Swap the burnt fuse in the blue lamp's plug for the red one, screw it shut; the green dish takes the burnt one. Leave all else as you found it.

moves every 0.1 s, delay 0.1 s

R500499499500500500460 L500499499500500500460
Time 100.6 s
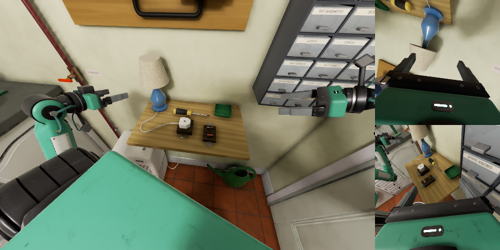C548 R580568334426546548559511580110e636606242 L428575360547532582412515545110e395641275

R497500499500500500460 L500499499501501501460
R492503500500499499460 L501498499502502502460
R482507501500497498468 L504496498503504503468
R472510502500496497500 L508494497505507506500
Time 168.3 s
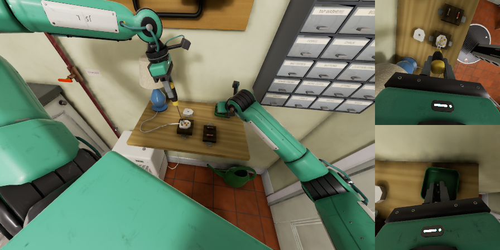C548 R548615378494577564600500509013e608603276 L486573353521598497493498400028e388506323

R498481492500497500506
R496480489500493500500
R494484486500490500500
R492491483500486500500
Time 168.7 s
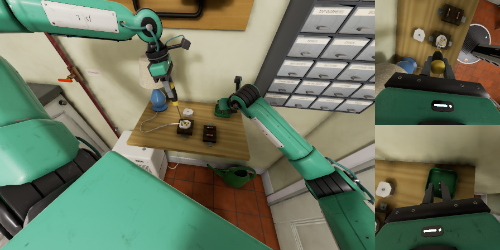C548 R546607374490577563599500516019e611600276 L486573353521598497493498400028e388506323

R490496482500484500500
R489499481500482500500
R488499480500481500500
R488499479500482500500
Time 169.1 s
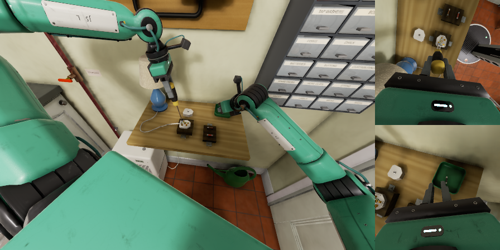C548 R542606367475577559592499540019e615601273 L486573353521598497493498400028e387506323

R489499479500482501500
R489499480500482501500
R489499480500481500500
R489499479500481500500
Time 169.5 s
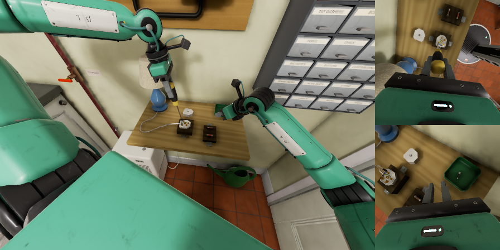C548 R536606358459576550577500563019e618601270 L486573353521598497493498400028e387506323

R489499479500482500500
R489500479500482500500
R489500478499482500500
R490499478499482500500
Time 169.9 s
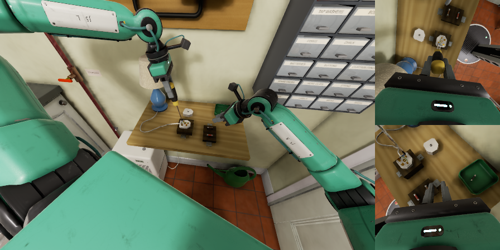C548 R531606349447576537557500582019e620601268 L486573353521598497493498400028e387506323

R490499479500481500500
R490499479500481500500
R490500479500482500500
R491500481500485500500e496504502
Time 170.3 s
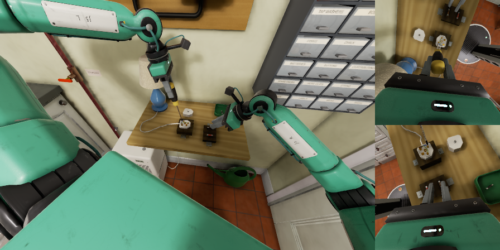C548 R527605340439577521532500595019e620601268 L486573353521598497493498400028e387506323

R493501484500487500500
R496501489500491500500
R498502493500495500500
R499502496
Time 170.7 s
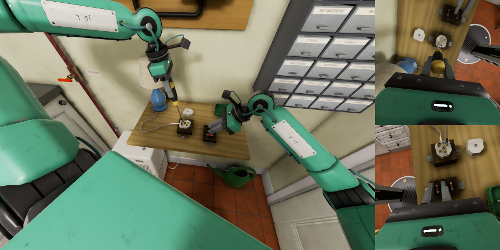C548 R524606335437577510516499599019e619602269 L486573353521598497493498400028e387506323

hold
R500500499
hold
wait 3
R500501499500500500495
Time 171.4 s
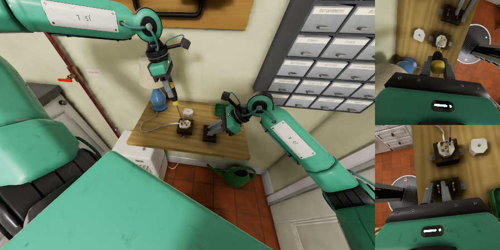C548 R524606334436577510515500599019e618602269 L486573353521598497493498400028e387506323

R500504499
R500507499
R500508499500499500500
R500508499
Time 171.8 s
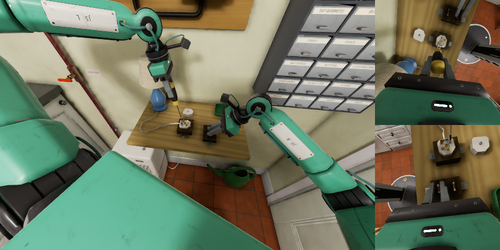C548 R524609334436577509514500599014e618603268 L486573353521598497493498400028e387506323

R500508499
R500506499
hold
R501501499
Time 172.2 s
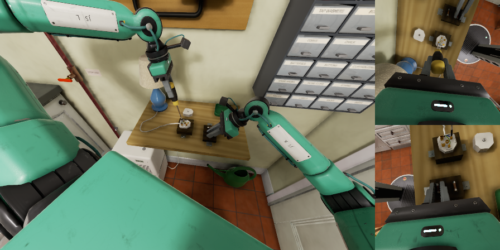C548 R523612334436577509514500599014e618605267 L486573353521598497493498400028e387506323

R501500499500500500486
hold
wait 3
R500498499
R500496499
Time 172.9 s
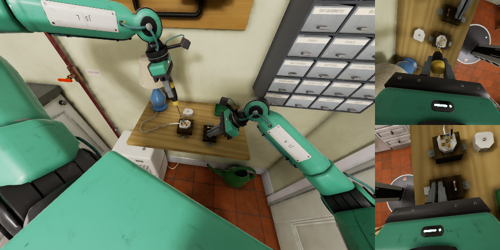C548 R524612334436577509514500599005e618605267 L486573353521598497493498400028e387506323

R500494499
R500494499
R501496499
hold
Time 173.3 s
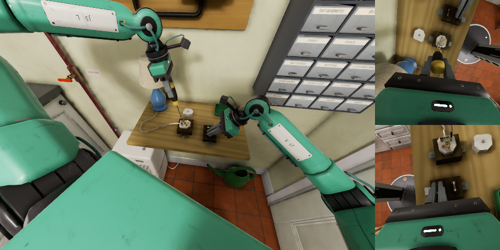C548 R523610334436577509514500599005e618604268 L486573353521598497493498400028e387506323

hold
R500499499
hold
R499497499
R497494500
R490491503500499499500
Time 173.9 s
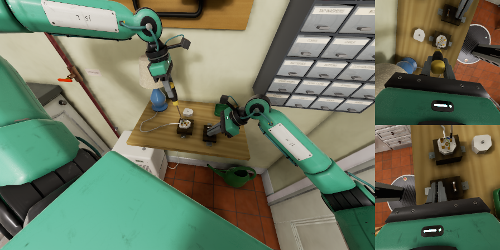C548 R523609334436577509514500599005e618603269 L486573353521598497493498400028e387506323

R483489506500498498500
R474487510500498497500
R467486512500498497500
R465489512500498497500
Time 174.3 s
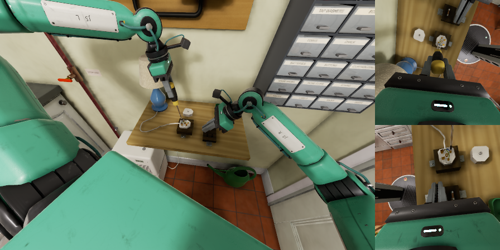C548 R514605338439579507511500599005e609597279 L486573353521598497493498400028e387506323

R467492512500498497500
R470495511
R474498510
R481501507500500500500e480500509
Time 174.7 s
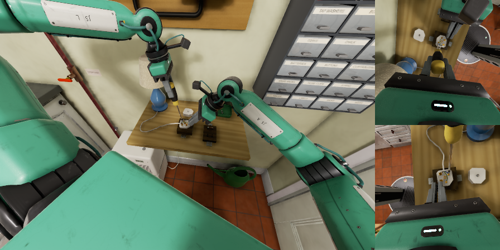C548 R500602343441581505508500600005e598593287 L486573353522598497493498400028e388506323

R487503505
R493504502
R497504500
R499503499
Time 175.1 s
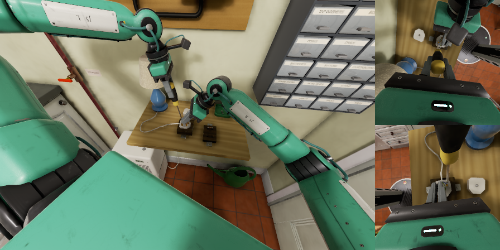C548 R495604345442581505508500600005e594594289 L486573353521598497493498400028e388506323

R500502499
R501501499
R501501499
hold
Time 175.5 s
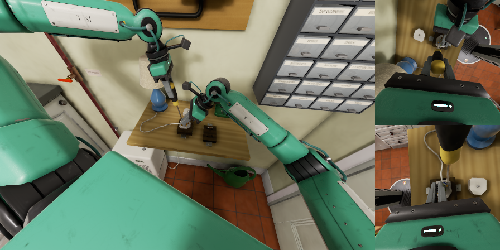C548 R495605345442581505508500600005e594594288 L486573353521598497493498400028e388506323

hold
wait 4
R501500499
R501502499500501500500
R501502499
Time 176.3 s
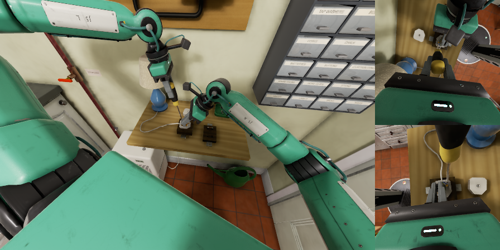C548 R495605345442581505508500600005e594594288 L486573353521598497493498400028e388506323

R500501499
R499501500
R498500500500500501500
R499500499501500502500
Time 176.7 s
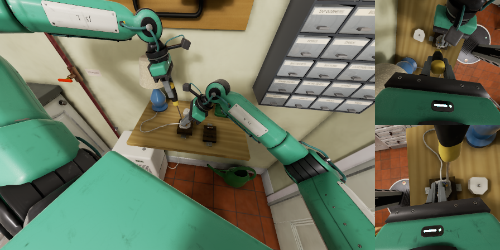C548 R494606346441581505509500600005e594595288 L486573353521598497493498400028e388506323

R500500499501500503500
R501501499501500505500
R501502499500500504500
R502504499500500502500
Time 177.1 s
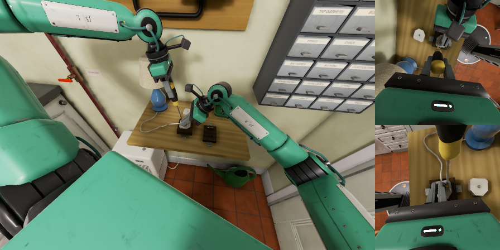C548 R494606346436577506509500600005e595598286 L486573353521598497493498400028e388506323

R502506499
R502509499
R502510499
R502510499
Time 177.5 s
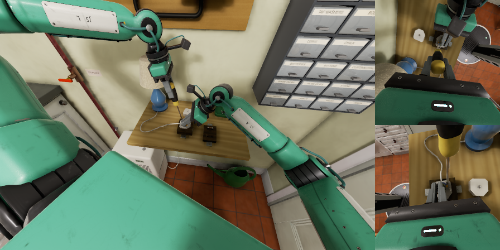C548 R494607346435575507509499600005e596599286 L486573353522598497494499400028e388506323

hold
R502507499
R502504499
R502501499
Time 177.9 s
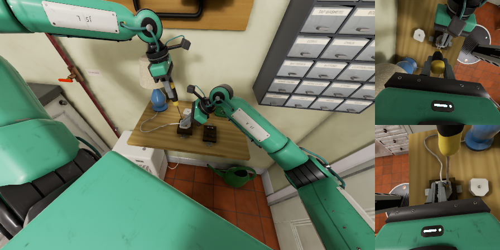C548 R495607346435575507509499600005e596599286 L486573353522598497493498400028e388506323

R502499499
R502498499
hold
hold
